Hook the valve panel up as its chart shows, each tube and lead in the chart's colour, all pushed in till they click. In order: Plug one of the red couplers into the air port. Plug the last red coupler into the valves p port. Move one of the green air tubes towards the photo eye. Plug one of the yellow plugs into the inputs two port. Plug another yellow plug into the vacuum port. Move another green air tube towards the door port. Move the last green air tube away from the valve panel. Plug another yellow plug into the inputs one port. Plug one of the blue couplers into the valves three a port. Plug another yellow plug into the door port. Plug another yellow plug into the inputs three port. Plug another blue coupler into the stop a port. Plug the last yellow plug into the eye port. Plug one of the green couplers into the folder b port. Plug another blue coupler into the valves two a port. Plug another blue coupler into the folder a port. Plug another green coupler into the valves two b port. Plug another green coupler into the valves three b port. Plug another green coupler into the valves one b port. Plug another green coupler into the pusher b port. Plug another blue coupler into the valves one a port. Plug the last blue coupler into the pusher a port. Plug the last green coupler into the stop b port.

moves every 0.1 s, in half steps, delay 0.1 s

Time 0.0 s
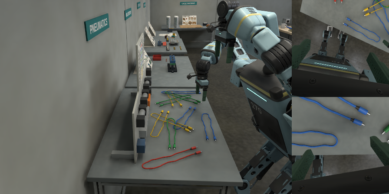C524 R590661609501600500486500599110e640571657 L589572518499600501486499599110e619554456

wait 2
L500500502502500500500
L502502506504500498500
L502502508508500498500
L502502512512500496500
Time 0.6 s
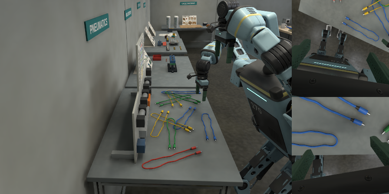C524 R590661609501600500486500599110e640571657 L589572519500600503486497599110e619555456

L504502514514498496500e502500488
L503502518518498495500e505500484
L505500520520498495500e501502482
L507500524524496493500e497506480
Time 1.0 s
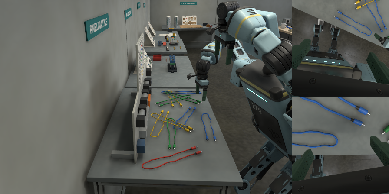C524 R590661609501600500486500599110e640571657 L590572523504599517484484597110e619555453

L507496528528496491500e497506478
L507494528530494489500e497508476
L511490530532492487500e499506474
L511484532535490485500e497510470
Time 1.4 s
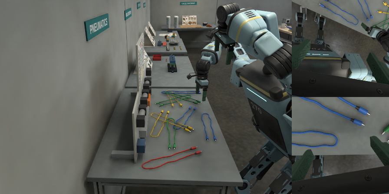C524 R590661609501600500486500599110e640571657 L592571529510592538478464591110e619557447

L511478532537490483500e497512470
L511472532541488479500e499514466
L509466530543486477500e499514464
L507458526543484475500e501514464
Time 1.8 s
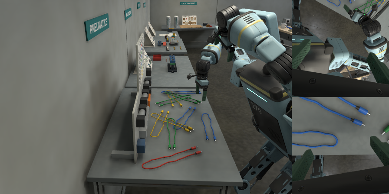C524 R590661609501600500486500599110e640571657 L594566535517577561466446577110e618559442

L503450522545482472500e501516462
L497444518545480468500e501518460
L492438512545478466500e501518460
L484436503547476462500e503522458
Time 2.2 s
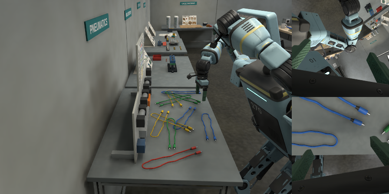C524 R590661609501600500486500599110e640571657 L594554540521548585443436550110e619562434

L476434495547474460500e506524456
L465434485546472456500e508524456
L455436472546470452500e510524456
L443442462546470450500e510528456
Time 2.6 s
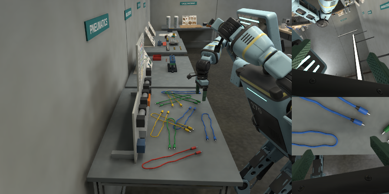C524 R590661609501600500486500599110e640571657 L588540538511510599416447515110e620566425

L434450452546468448500e509528458
L426462441544466444500e514528456
L418478431542466441500e516530457
L413494423540464439500e515530459
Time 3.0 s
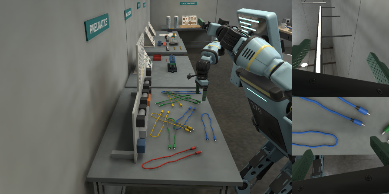C524 R590661609501600500486500599110e640571657 L573530526483478596403487480110e622572416

L411512415538464439500e517530461
L413530409538464437500
L415552403536462435500
L425570401532462435500e521530465
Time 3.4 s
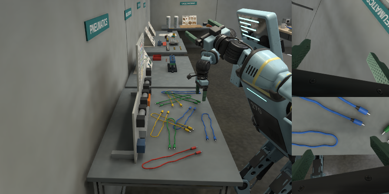C524 R590661609501600500486500599110e640571657 L553535507446469578418541459110e626579407

L435588400530462435500e523532465
L445604400526462433500e525530467
L458612396524462435500
L472614393522460437500
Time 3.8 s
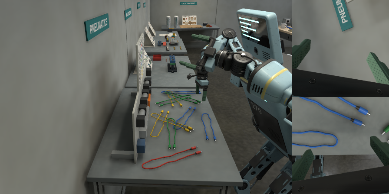C524 R590661609501600500486500599110e640571657 L540555485416490553463581455110e631586399

L482610383522458439500e529522475
L492604380520458441500e527526475
L506604380520460441500e529524477
L522602389518462441500e529522479
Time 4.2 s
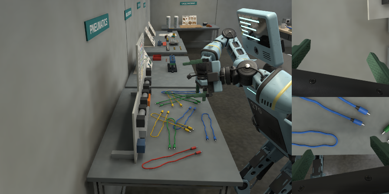C524 R590661609501600500486500599110e640571657 L537579459407525526516593467110e638591393

L539600401516466443500e529522481
L553594414516468445500e529520483
L563590424514472444500e527520485
L568582436512478446500
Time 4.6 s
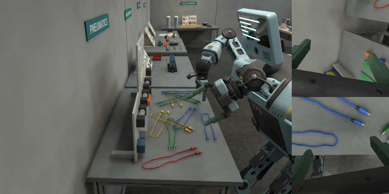C524 R590661609501600500486500599110e640571657 L546601438421561509560579488110e645596389

L574574447512480450500
L578564453512482452500
L579554461510486454500
L575544465510488456500
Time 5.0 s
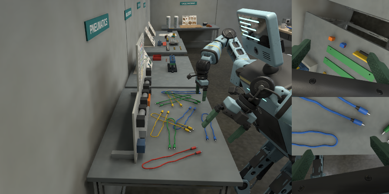C524 R590661609501600500486500599110e640571657 L563616427448585506585552505110e651601386

L571532468511490460500
L565522470511492464500
L561514472513494468500
L553508474513496472500
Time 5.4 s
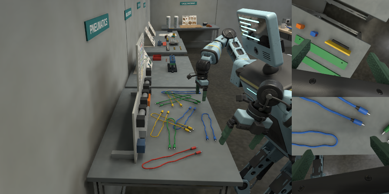C524 R590661609501600500486500599110e640571657 L579623420473596511596525514110e656603384

L547504478511498476500
L541500481511498480500
L535498485511498484500
L528498489508500488500
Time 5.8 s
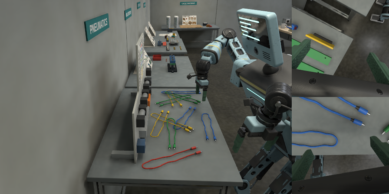C524 R590661609501600500486500599110e640571657 L589623415489597520598507518110e660605383

L522498491506500490500
L514498492504500492500
L508500496
hold
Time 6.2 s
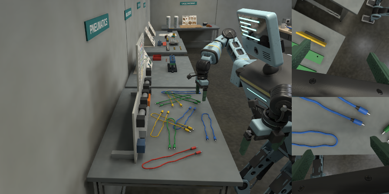C524 R590661609501600500486500599110e640571657 L593623413496597524598500518110e661606382

hold
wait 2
R498498502
R498498504
R496496506498498502500
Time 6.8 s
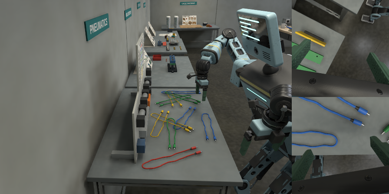C524 R590661610501600500486500599110e640571657 L593623413496597524598500518110e662606382

R494494510
R494492512498498502500e516514513
R492490514498498504500e517520517
R491490516496496504500e519520517
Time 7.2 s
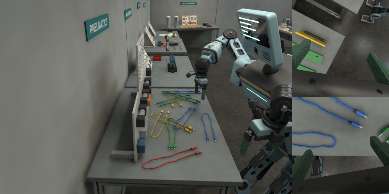C524 R589660612499600498484502599110e643573658 L593623413496597524598500518110e662606382

R489488518496494504500e521520515
R489488520496494504500e521524515
R489486520494494504500e521528517
R489486520494492504500e521532519
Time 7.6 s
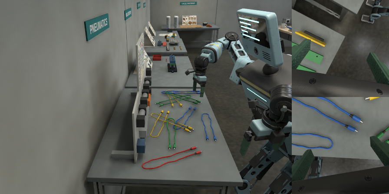C524 R586657616496600494480505598110e647578662 L593623413496597524598500518110e662606382

R489488520494490504500e517536519
R489490518494488504500e517540519 L500500500
R487488518492486506500e517544519
R487488516492484506500e511544516
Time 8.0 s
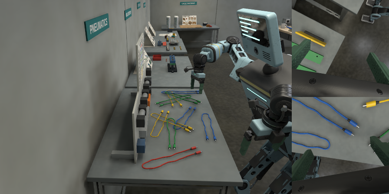C524 R584654620494599488472509596110e652586666 L593623413496597524598500518110e662606382

R488488514492482504500e505546516
R486492510492480504500e499548516
R486492508490478506500e496548512
R486490506492476506500e494548512
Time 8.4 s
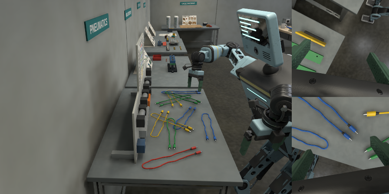C524 R581652622492598480458515590110e653596670 L593623413496597524598500518110e662606382

R484490501492474506500e486548510
R482488499492472506500e482544507
R482488497494470506500e478540505
R482486493494470506500e472538503
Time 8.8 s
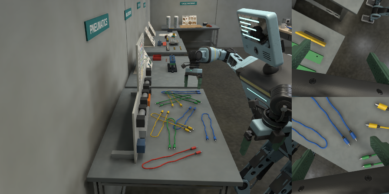C524 R577649623492596472440518578110e651606672 L593623413496597524598500518110e662606382

R480484491494468506500e468532501
R480482491496466508500e464526499
R480480491498466508500e464522499
R480478489500466508500e462514495
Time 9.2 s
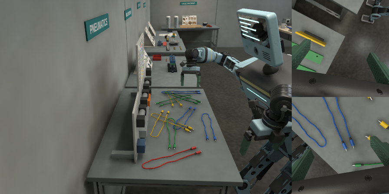C524 R573645621496594466419517557110e642614672 L593623413496597524598500518110e662606382

R482478489500466508500
R484474489500468508500
R484472489502468506500
R484472491504468506500e462496491 Le500500502
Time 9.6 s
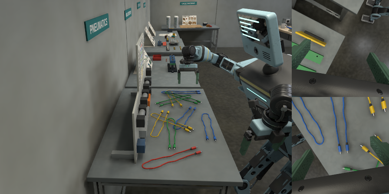C524 R569640619498594466408512538110e636615670 L593623413496597524598500518110e662606382

R486470492504470508500e468488491 Le500500502
R488470494504472508500e474486491 Le500500502
R490472494506474506500e472486491 Le500502502
R492470496506476506500e476484491 Le500500502
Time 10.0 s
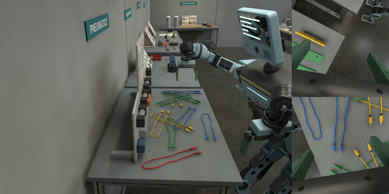C524 R566634617501595468401506516110e629614668 L593623413496597524598500518110e662606382

R492472496506478504500e478484491 Le500500502
R494474498504480504500e480484489
R496476498504484504500e486484492
R496478498504486504500e490484494
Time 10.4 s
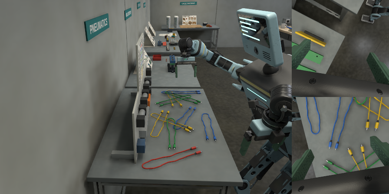C524 R565628616502596472400502500110e624610666 L593623413496597524598500518110e662607382

R496482500504488502500
R498484500504490502500
R498488500504492502500
R500492500502494502500
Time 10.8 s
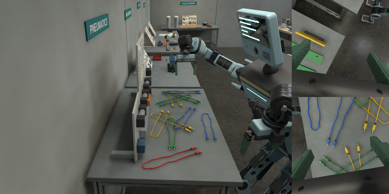C524 R564624616503597475400500491110e621608665 L593623413496597524598500518110e661607382

R500496500
hold
hold
E500502
E504519
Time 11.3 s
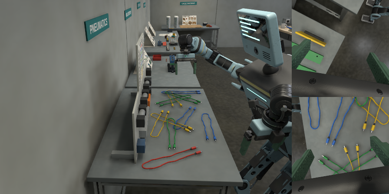C524 R564623616502597476401500489110e621607665 L593623413496597524598500518110e661607382

E511547
E518577
E522593
E521589
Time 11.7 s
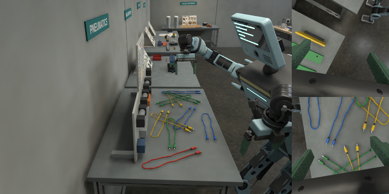C524 R564623616502597476401500489110e621607665 L593623413496597524598500518110e661607382

E515563
hold
hold
hold
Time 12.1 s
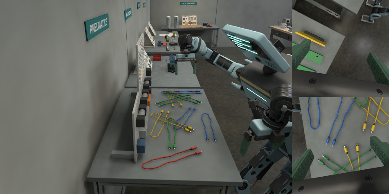C524 R564623616502597476401500489110e621607665 L593623413496597524598500518110e661607382

hold
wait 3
B500498499
B501494496
B502488492
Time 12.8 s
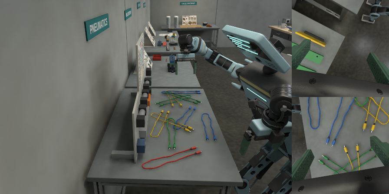C524 R564623617502597476401500490110e621607665 L593623414496597524598500517110e661607383

B503482488
B503476485
B504472483
B504469480
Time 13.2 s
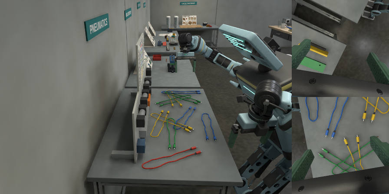C524 R565623630501597476400500493110e623607674 L586623426497597524599500514110e654607390

B504467478
B505465478
B505465478
B505465477
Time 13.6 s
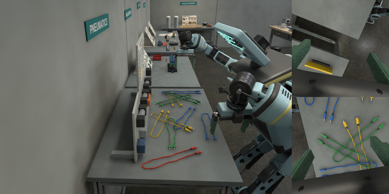C524 R568623651500597476400500500110e629607691 L576623446498597524600500507110e642607406

B504466478
B504468480
B504472482
B504476484
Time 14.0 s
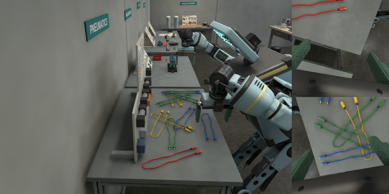C524 R573623673498597475400500507110e636607709 L567623468500597524600500500110e630607423

B503481487
B502486491
B501492495
hold
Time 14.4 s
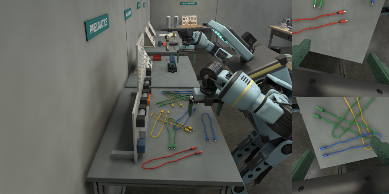C524 R575623684497597475401500510110e641607719 L562623479501597524600500497110e623607434

hold
L498514506502510500460
L499532520506522500460
L496558542512540497460
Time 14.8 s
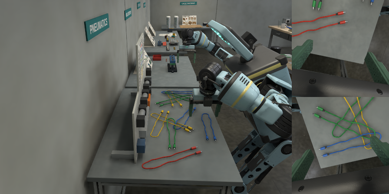C524 R576623683497597476401500510110e641607719 L562625480502597525600500492094e622607435

L495582556516556497460
L496600564518566495460
L496608568517572491467
L494612570515574489500e428518534
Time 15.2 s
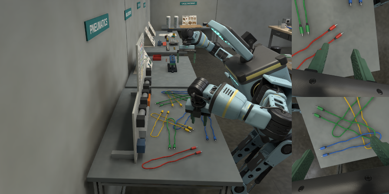C524 R576623684497597476401500510110e641607719 L561644493519593532587500450037e618611436

L494616568515570489500e422522543
L495616552511554489500e434532540
L498610536506538492500e448536535
L499580518504520498500
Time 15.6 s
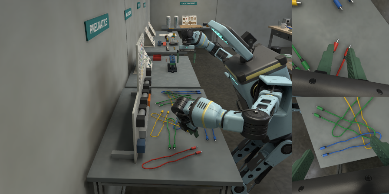C524 R576623684498597476401500510110e641607720 L560669506541587527555499416025e602616445

L500546506502508500500
L500518500
hold
hold
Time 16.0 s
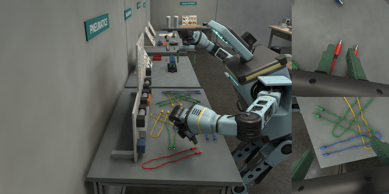C524 R576623684497597476401500510110e641607719 L560678508544586525549500413025e598621448

L500500500
hold
hold
hold
L500500502
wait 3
L502506500500510500500
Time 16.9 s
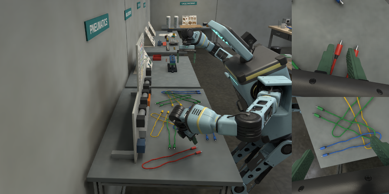C524 R576623684497597476401500510110e641607719 L560678508544586525549500413025e598621448

L504514502500518500500
L504526502498516500500
L502536500498510500500
L502542500500506500500
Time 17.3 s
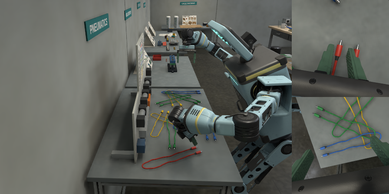C524 R576623684497597476401500510110e641607719 L561681508546587520541500409025e596622449

L500540500
L500530500
L500518500
hold
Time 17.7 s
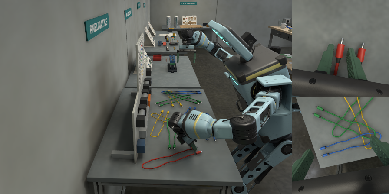C524 R576623684497597476401500510110e641607719 L561689508546586519539500408025e595625450

L500508500
L500508500500500500474
hold
hold
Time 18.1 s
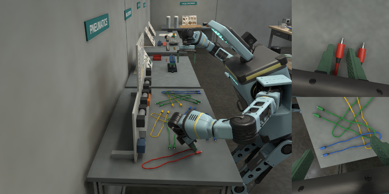C524 R576623684497597476401500510110e641607719 L561689508546587519539500408020e595625451

L502508500
hold
hold
L502490500e502488498
L502470500
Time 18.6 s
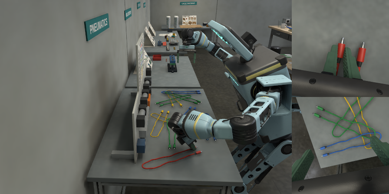C524 R576623684497597476401500510110e641607719 L561689508546587519538500408012e595625451

L498434500500496500500
L496410500500490500500
L490420497498476504500
L484446493496460506500
